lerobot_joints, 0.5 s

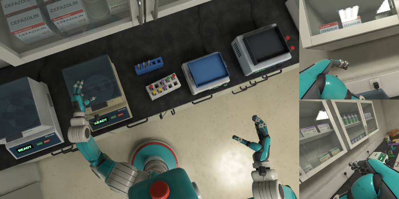R joints 89 53 -27 128 -108 80 -59, 309 -88 615, 38 89 -24, 92 -39 1, 63, tips 10 -8 81, 14 69 82, 3 70 83, -8 70 80, -19 69 68. L joints -10 20 69 132 50 -62 29, 240 408 391, 84 -1 -55, -36 -77 -53, 63, tips 10 8 81, 16 -69 82, 4 -70 83, -7 -26 44, -15 -25 39. Torso joints 531. Camera 177 133 1251, 15 6 -99, 42 -91 0
{"right_j1.pos": 88.6, "right_j2.pos": 52.7, "right_j3.pos": -26.9, "right_j4.pos": 127.5, "right_j5.pos": -108.2, "right_j6.pos": 80.1, "right_j7.pos": -58.9, "right_grip.pos": 100, "right_thumb_x.pos": 9.8, "right_thumb_y.pos": -7.6, "right_thumb_z.pos": 81.3, "right_index_x.pos": 13.9, "right_index_y.pos": 69.4, "right_index_z.pos": 82.1, "right_middle_x.pos": 2.6, "right_middle_y.pos": 69.8, "right_middle_z.pos": 82.7, "right_ring_x.pos": -8.3, "right_ring_y.pos": 70.1, "right_ring_z.pos": 80.3, "right_little_x.pos": -18.6, "right_little_y.pos": 68.6, "right_little_z.pos": 67.6, "left_j1.pos": -9.8, "left_j2.pos": 20.1, "left_j3.pos": 69.3, "left_j4.pos": 132.3, "left_j5.pos": 49.8, "left_j6.pos": -61.5, "left_j7.pos": 28.9, "left_grip.pos": 100, "left_thumb_x.pos": 9.9, "left_thumb_y.pos": 7.8, "left_thumb_z.pos": 81.3, "left_index_x.pos": 15.9, "left_index_y.pos": -69.4, "left_index_z.pos": 82.1, "left_middle_x.pos": 4.3, "left_middle_y.pos": -69.7, "left_middle_z.pos": 82.7, "left_ring_x.pos": -6.9, "left_ring_y.pos": -26.4, "left_ring_z.pos": 44.1, "left_little_x.pos": -14.7, "left_little_y.pos": -25.5, "left_little_z.pos": 39.4, "t1.pos": 531.1}

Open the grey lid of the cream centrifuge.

{"right_j1.pos": 88.5, "right_j2.pos": 52.7, "right_j3.pos": -26.9, "right_j4.pos": 127.5, "right_j5.pos": -108.3, "right_j6.pos": 80.0, "right_j7.pos": -58.9, "right_grip.pos": 100, "right_thumb_x.pos": 9.8, "right_thumb_y.pos": -7.6, "right_thumb_z.pos": 81.3, "right_index_x.pos": 13.9, "right_index_y.pos": 69.4, "right_index_z.pos": 82.1, "right_middle_x.pos": 2.6, "right_middle_y.pos": 69.8, "right_middle_z.pos": 82.7, "right_ring_x.pos": -8.3, "right_ring_y.pos": 70.0, "right_ring_z.pos": 80.3, "right_little_x.pos": -18.6, "right_little_y.pos": 68.6, "right_little_z.pos": 67.6, "left_j1.pos": -44.9, "left_j2.pos": -2.1, "left_j3.pos": 50.3, "left_j4.pos": 134.6, "left_j5.pos": 67.2, "left_j6.pos": -11.4, "left_j7.pos": -17.1, "left_grip.pos": 100, "left_thumb_x.pos": 9.9, "left_thumb_y.pos": 7.6, "left_thumb_z.pos": 81.3, "left_index_x.pos": 15.4, "left_index_y.pos": -69.4, "left_index_z.pos": 82.1, "left_middle_x.pos": 3.6, "left_middle_y.pos": -69.7, "left_middle_z.pos": 82.7, "left_ring_x.pos": -6.9, "left_ring_y.pos": -26.5, "left_ring_z.pos": 44.2, "left_little_x.pos": -14.5, "left_little_y.pos": -25.5, "left_little_z.pos": 39.3, "t1.pos": 531.3}
